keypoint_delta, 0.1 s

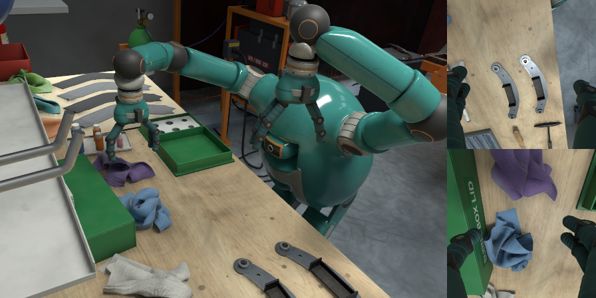R -201 522 850, 0 100 0, 77 0 63, 101, tips 0 -60 146, 12 58 147, -12 58 147. L 167 373 693, 0 100 0, 97 0 22, 126, tips 0 75 145, 12 -74 147, -12 -74 147. Base. Camera 654, 4 51 86, 100 -7 0

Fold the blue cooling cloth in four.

R502507490514500506487500494t500507500i500490500m500490500 L500500500
